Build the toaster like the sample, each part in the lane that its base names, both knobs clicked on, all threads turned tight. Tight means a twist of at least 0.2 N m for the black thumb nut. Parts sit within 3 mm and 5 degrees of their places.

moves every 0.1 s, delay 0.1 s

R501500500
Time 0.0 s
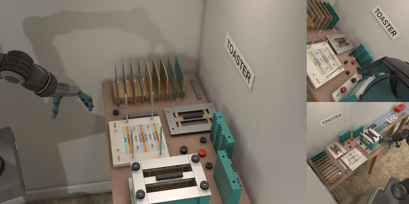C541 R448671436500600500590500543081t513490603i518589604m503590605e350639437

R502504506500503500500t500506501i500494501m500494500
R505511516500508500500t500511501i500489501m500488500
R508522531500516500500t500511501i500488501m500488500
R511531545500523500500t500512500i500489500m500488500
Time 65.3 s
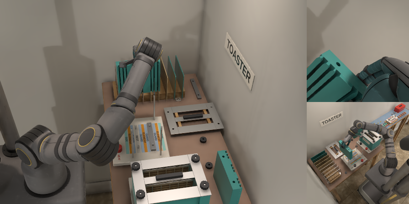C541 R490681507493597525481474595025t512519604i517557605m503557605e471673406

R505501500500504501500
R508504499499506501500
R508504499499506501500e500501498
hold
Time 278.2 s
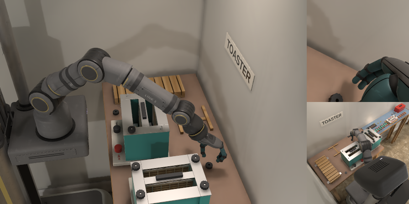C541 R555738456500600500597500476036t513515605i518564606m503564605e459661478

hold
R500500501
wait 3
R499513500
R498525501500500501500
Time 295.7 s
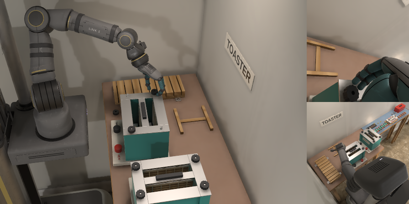C541 R504710510500600501593500464033t513517605i518562605m503562605e402648524

R501503499499433500500
R501504498499434500500
R502504498499434500500
R502501498499432500500
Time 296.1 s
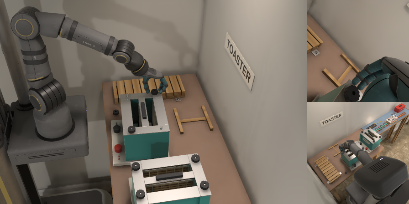C541 R504711510499600500592501539033t513517605i518562605m503562605e407639498

R502500499500431499500
R502499499500430499500
R501499499501429499500
R501499499500429500500e557517469
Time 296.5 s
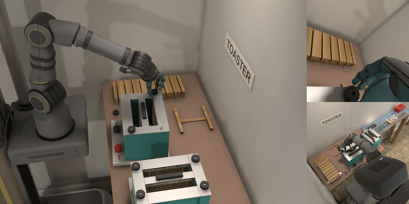C541 R504711510500600499535501594033t513517605i518562605m503562605e424640488

R500500499500430500500
R500501499500430500500
R500501499500432501500
R501502499500449501500
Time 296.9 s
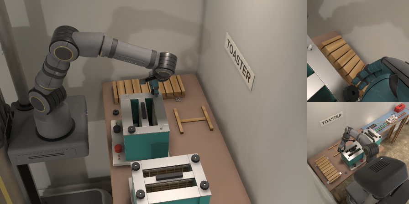C541 R504711510501600500455501589033t513516605i518562605m503562605e443647481

R501501499500472501500
R500500499500490500500
hold
hold
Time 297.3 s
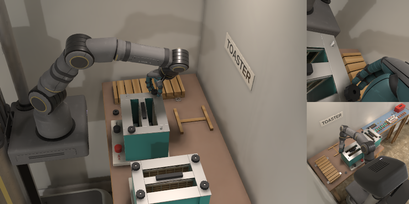C541 R504711510500600500434500575033t513516605i518562605m503562605e448651481

hold
R500500500500502500500t500506500i500495500m500495500
R500499500500503501500i500494500
R500499500501504501500t500506500i500494500m500495500
R500499500501504500500t500505500i500495500m500495500
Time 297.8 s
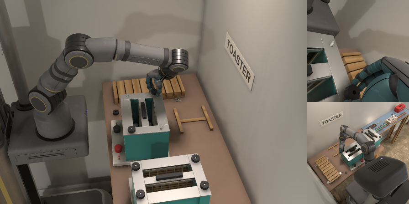C541 R504711510500600500436500577024t513521605i518557606m503558605e448651481

R500500500500504500500t500505499i500496499m501499500
R500500500500505500500t501512497i500492498m501498499
R500500500500509500500t502518494i499488496m500496498
R500500500500518500500m500496498
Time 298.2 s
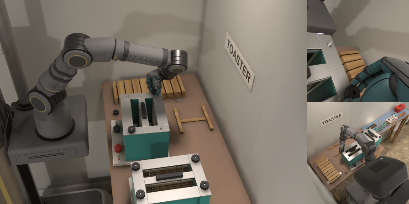C541 R504711510500600500441500581019t512524604i518556606m504555605e446650481

R500499500500536500500t503519494i499486496m500494499
R500499500500555500500t503516495i500488496m500496499
R500499500500569500500t502513496i500490497m500497499
R500500500500575500500m500498499
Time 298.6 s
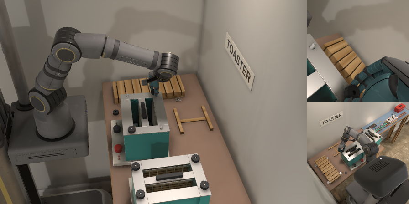C541 R504711510500600500490500600019t512523604i518555605m503554605e435643483

R500500500500576500500t503515496
R500500500500576500500t504517495i499489497m500497499
R500499499500575500500t504520494i499488496m500496499
R500499499500574500500
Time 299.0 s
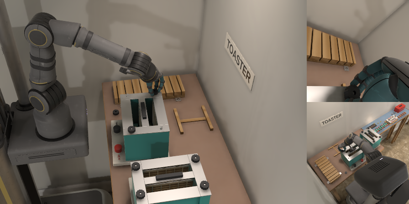C541 R504711510499600500571501570018t511524604i518555605m503554605e414638493

R500499500500571499500t504518494e462505543
R501498501500568499500t504516495i499488496
R501498501499568499500t504514495e484522577
R501498501499571500500t504513496i499489497m501496498
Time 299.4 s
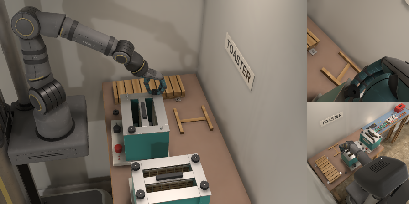C541 R504711510500600501600500496018t512525604i518556605m503555605e403641509

R501500500499574501500
R501501500499576501500t504513496e528562588
R501501500499576501500
R501500500499577501500
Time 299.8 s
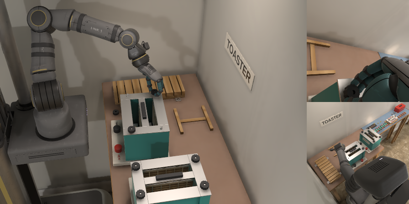C541 R504711510500600501561501421019t513524604i518556606m504555605e408659540

R501500500499576501500t503514496i499488497
R501500500500576501500t503515495i499488496
R500500500500561501500t503516495i499487496
R500500500500537501500
